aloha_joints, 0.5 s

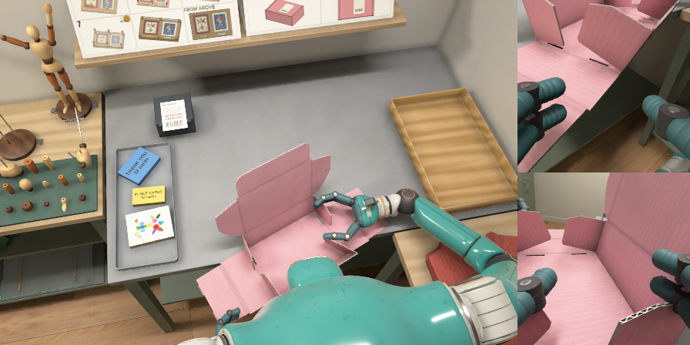R joints 21 48 -33 91 140 -61 -22, 366 -110 863, -1 100 -6, 98 2 18, 73, tips 0 -46 145, 12 45 147, -12 45 147. L joints -7 73 -78 137 85 42 20, 146 142 824, 71 -63 -32, -66 -75 1, 59, tips 0 39 145, 12 -37 147, -12 -37 147. Torso joints 482. Base. Camera -94 170 1944, 51 -11 -85, -20 -98 1
[-0.118, 1.270, -1.369, 2.394, 1.488, 0.726, 0.345, 0.47, 0.000, 0.039, 0.145, 0.012, -0.037, 0.147, -0.012, -0.037, 0.147, 0.360, 0.837, -0.572, 1.594, 2.445, -1.072, -0.386, 0.58, 0.000, -0.046, 0.145, 0.012, 0.045, 0.147, -0.012, 0.045, 0.147, 0.482, 0.000, 0.000, 0.000]

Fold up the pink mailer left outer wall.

[-0.160, 1.148, -1.406, 2.292, 1.428, 0.748, 0.307, 0.47, 0.000, 0.039, 0.145, 0.012, -0.038, 0.147, -0.012, -0.038, 0.147, 0.365, 0.833, -0.580, 1.577, 2.448, -1.077, -0.370, 0.59, 0.000, -0.046, 0.145, 0.012, 0.045, 0.147, -0.012, 0.044, 0.147, 0.482, 0.000, 0.000, 0.000]
